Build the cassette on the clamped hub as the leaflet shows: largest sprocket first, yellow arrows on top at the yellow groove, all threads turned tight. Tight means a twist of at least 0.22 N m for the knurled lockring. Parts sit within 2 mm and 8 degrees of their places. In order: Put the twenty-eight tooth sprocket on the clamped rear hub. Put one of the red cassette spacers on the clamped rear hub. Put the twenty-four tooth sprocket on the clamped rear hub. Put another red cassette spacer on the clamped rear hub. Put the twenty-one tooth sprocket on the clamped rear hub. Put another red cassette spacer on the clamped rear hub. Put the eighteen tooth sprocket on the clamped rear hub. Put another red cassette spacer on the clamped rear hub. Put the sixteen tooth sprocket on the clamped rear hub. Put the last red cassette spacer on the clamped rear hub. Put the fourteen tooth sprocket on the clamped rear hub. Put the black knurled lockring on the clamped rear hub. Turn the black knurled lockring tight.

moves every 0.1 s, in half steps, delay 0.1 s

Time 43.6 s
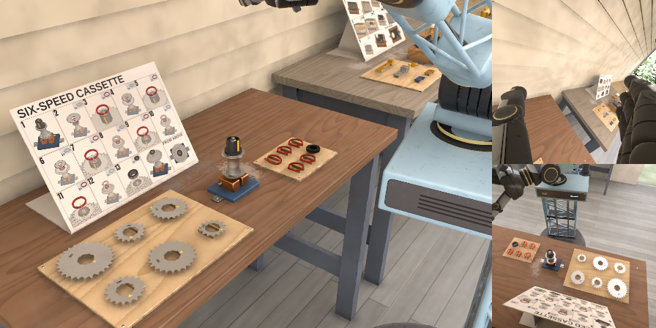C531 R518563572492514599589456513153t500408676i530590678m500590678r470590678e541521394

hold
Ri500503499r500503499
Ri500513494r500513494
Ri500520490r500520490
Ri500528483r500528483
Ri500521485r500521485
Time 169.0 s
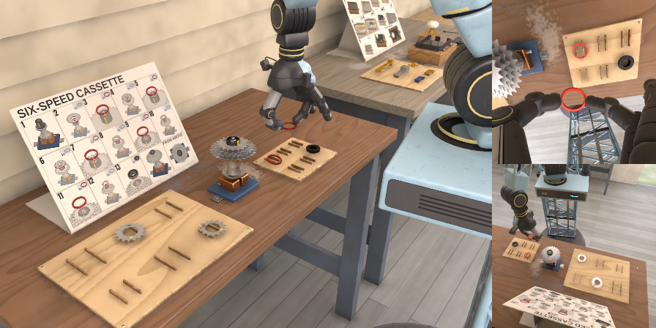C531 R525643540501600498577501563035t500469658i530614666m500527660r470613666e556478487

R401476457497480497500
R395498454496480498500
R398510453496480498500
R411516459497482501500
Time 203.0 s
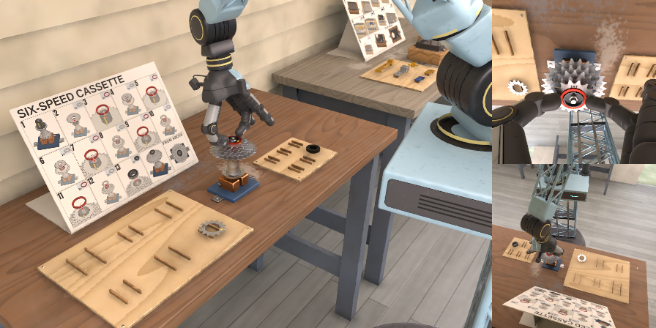C531 R491647523515598489561499579035t500469658i530615665m500527660r470618663e529496464

Rt500495500m500505500
R500500500t500493501i500504496m500508500r500502498
Rt500493502i500505496m500509501r500504496
Rt500494502i500505496m500507501r500505495
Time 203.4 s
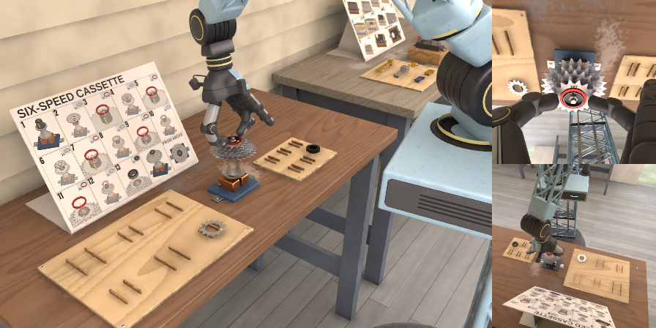C531 R491647523515598489561499579047t500464658i530615665m500534659r470618663e529496464

Ri500505496r500505496
Ri500505496r500507494
Ri500505496m500498500r500505496
R500500500i500505496m500497500r500504496
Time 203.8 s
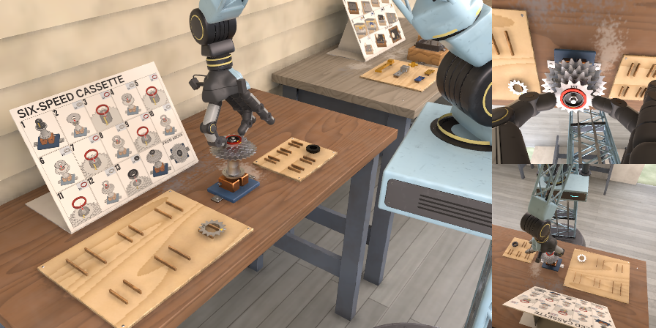C531 R491647523515598489561500579054t500461659i530620661m500538660r470622659e529496464

R500496500i500504496
R500482500t500499501i500503497m500497499
R500466500t500501500m500496499
R500456500t500503498
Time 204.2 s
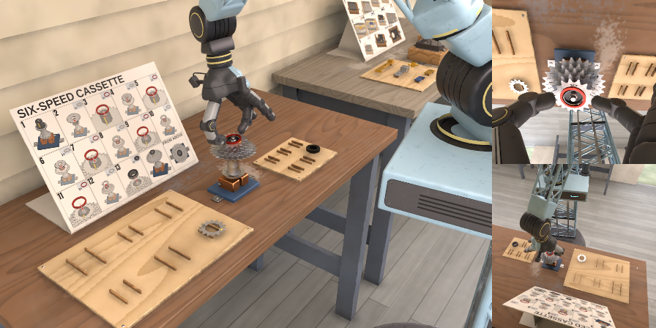C531 R491644523515598489561500579053t500460659i530624658m500536660r470624657e530495464

R500460500m500498500
R500476500m500500501
Rm500501500
Rm500501500
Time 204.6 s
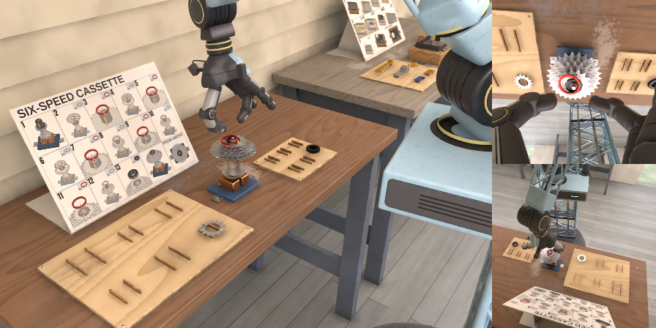C531 R491638523515598489561500579048t500463657i530624657m500534660r470625657e534492463

R500500500
R500498500498498499500
R500496500500484500500
R500496500500468500500
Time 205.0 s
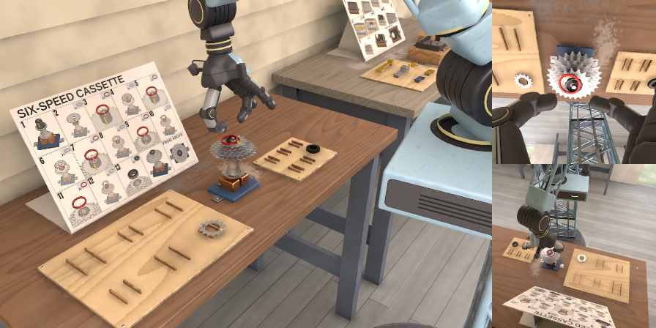C531 R491638523516598489560500580049t500463657i530624657m500534660r470625657e534492463

R499494497500462500500
R496494498500460500500e506496496
R496498498500460500500
R495504498500460500500
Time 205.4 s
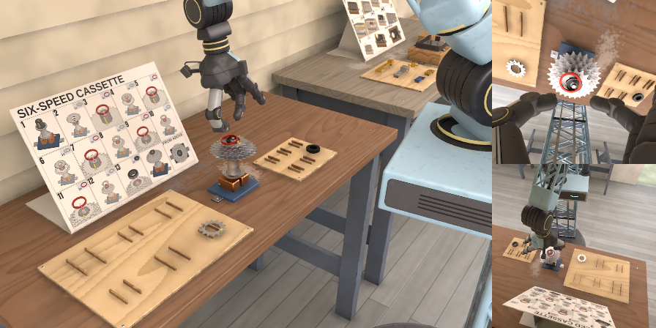C531 R490637522518598494535500594049t500463657i530624657m500534660r470625657e536490463

R496508498500462500500
R496510498500462500500
R496510498500460500500
R496510498500460500500
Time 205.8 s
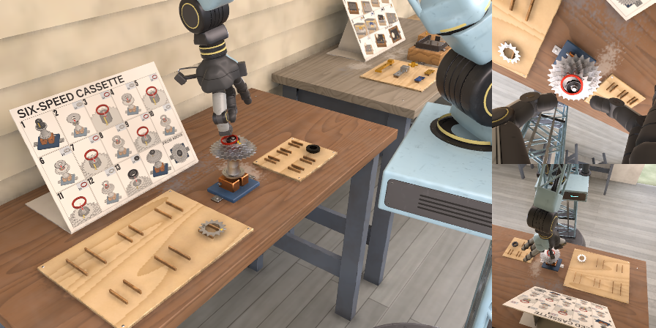C531 R490638522519598499507500600049t500463657i530624657m500534660r470625657e536490464

R496510498500460500500
R497510497500462500500
R497508497500462500500
R496508498500460500500
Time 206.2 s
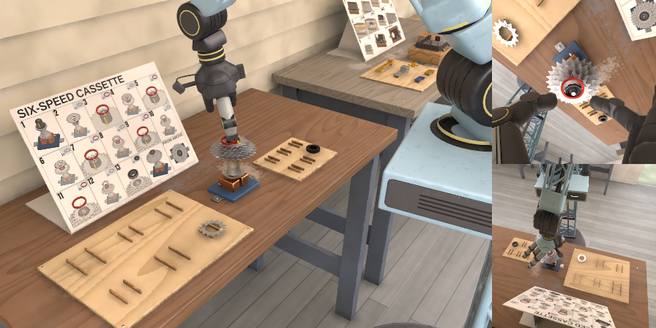C531 R489641522519598505475500597049t500463657i530624657m500534660r470625657e537490465

R498506499500460500500
R500504500499464502500
R500500500499478502500
R500500500502492501500
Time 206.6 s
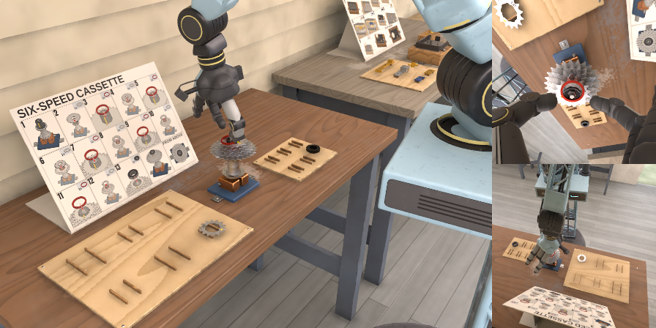C531 R488641522517598509452500588049t500463657i530624657m500534660r470625657e539488466

hold
hold
R503510499499500502500
R503520499497500503500
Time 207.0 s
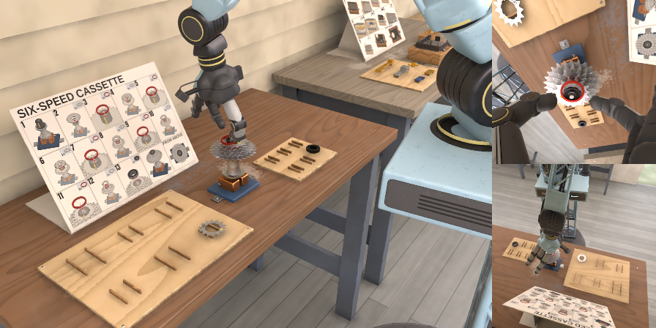C531 R488642522517598510452500587049t500463657i530624657m500534660r470625657e538488465

R501524498
R500520500
hold
R500504500
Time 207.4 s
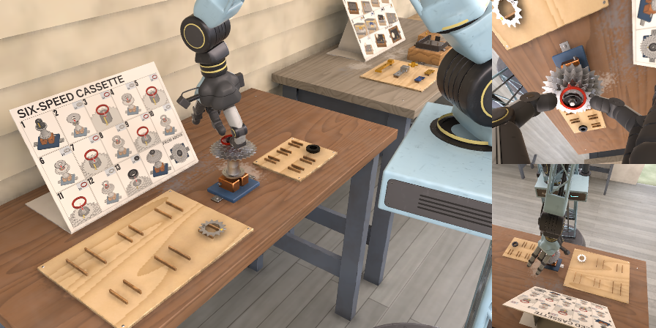C531 R489646521516598508452501587049t500463657i530624657m500534660r470625657e536490467

hold
Rt500503501m500497500
Rt500505501m500495500
Rm500495500
Rt500503500m500495500
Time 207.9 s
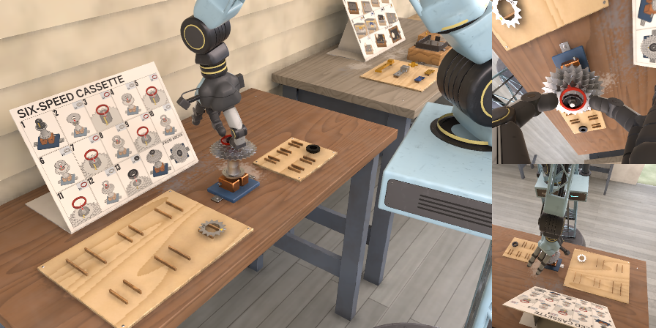C531 R489646521516598508452500587044t500465658i530624657m500532660r470625657e536490467

Rt500505500m500495500
Rt500505500m500495500
Rt500502500m500495500
R500500500t500500499i500498502m500498499r500498502
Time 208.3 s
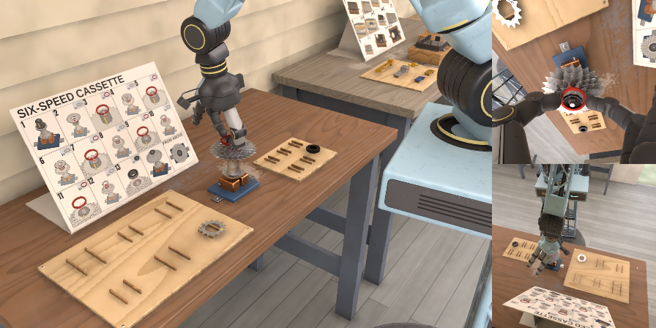C531 R489646521516598508452500587035t500469658i530624657m500527660r470625657e536490467

Ri500495505r500495505
R500500500i500493506r500493506
R500496500t500502499i500495504m500497499
Rr500497502
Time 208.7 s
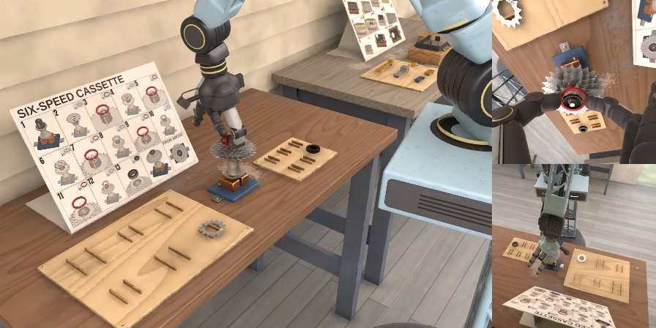C531 R488646521516598508452500587035t500469658i530620661m500526660r470621661e536490467

R500494500i500497502r500496502
R500492500i500496503r500496503
R500488500
R502484501i500497502e509494491
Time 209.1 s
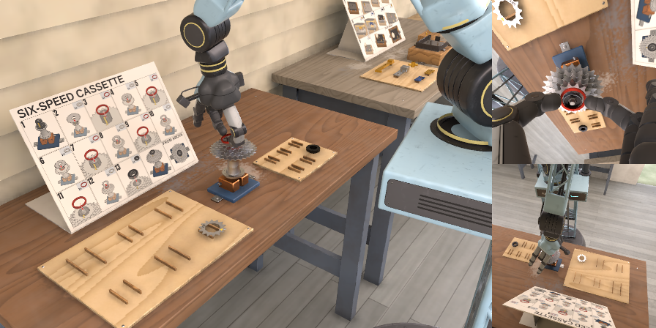C531 R488645521516598508452500588034t500469658i530615665m500526660r470614665e537489467

R502484501
hold
hold
hold
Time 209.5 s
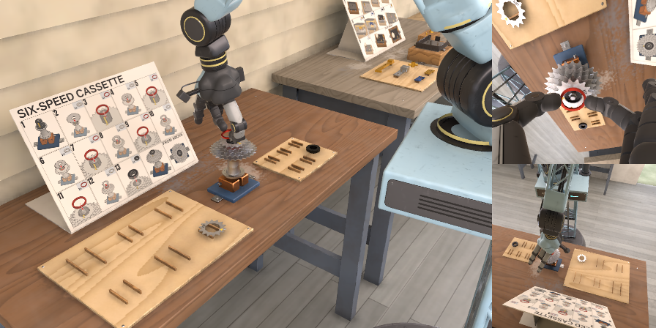C531 R489642521515598508452500587034t500469658i530613666m500526660r470613666e539488466

hold
R502502501498500508500
R504504502496500514500
R505506502493500515500
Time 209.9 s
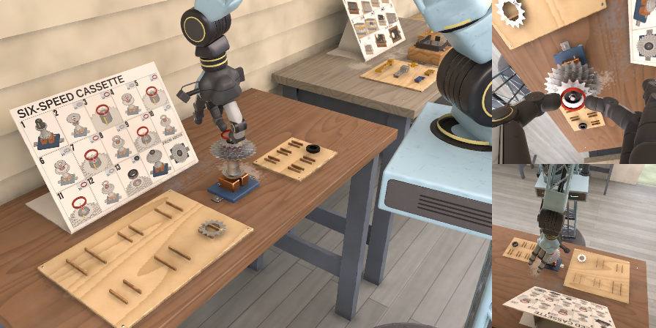C531 R488643521514599508452500587034t500469658i530613666m500526660r470613666e539488466

R503506503494500513500
R502504501
hold
hold
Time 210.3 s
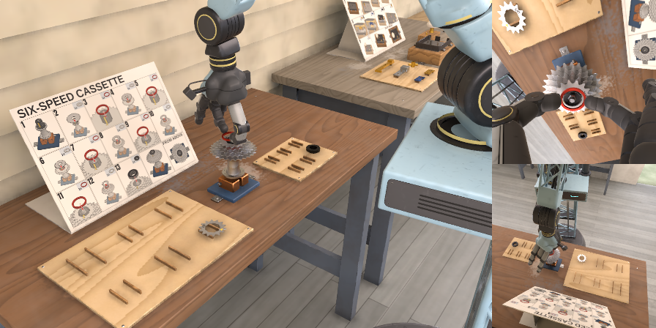C531 R489644522506600505452499587034t500469658i530613666m500526660r470613666e543485471

hold
R502504501
R504506500
R504508500
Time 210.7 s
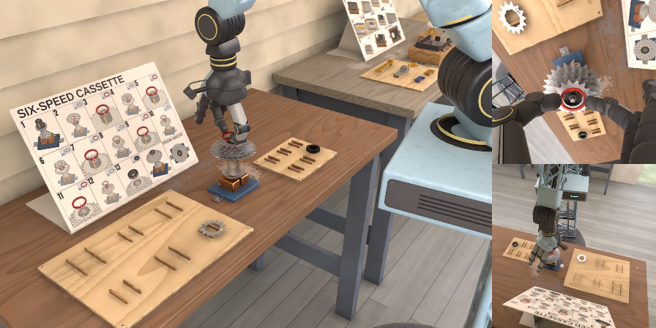C531 R489644521505600504452499587034t500469658i530613666m500526660r470613666e543485471

R504506502
R503506503
R503504503
R504502502
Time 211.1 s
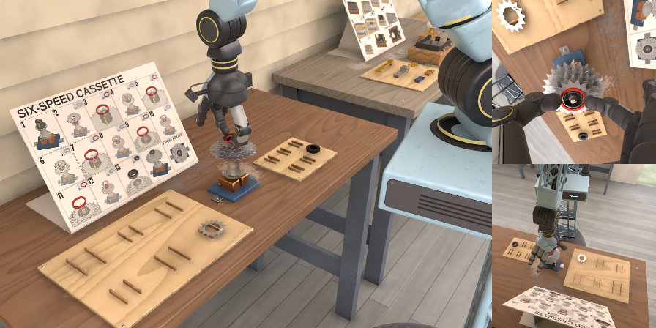C531 R490646522505600504452499587034t500469658i530613666m500526660r470613666e542486471

R504502502
hold
R502502501
R502502501500500504500
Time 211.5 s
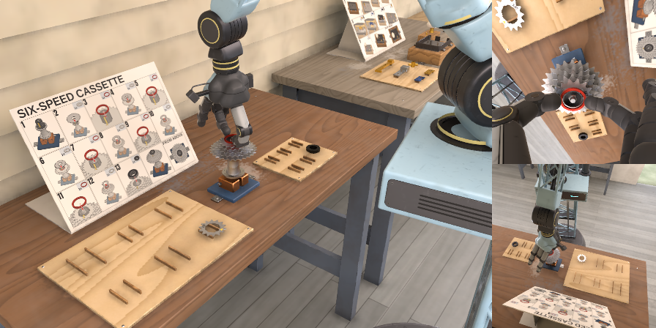C531 R490646522505600504452499587034t500469658i530613666m500526660r470613666e542486472

R502502501499500506500
R500502500498500505500
R498502499498500505500
R500502500
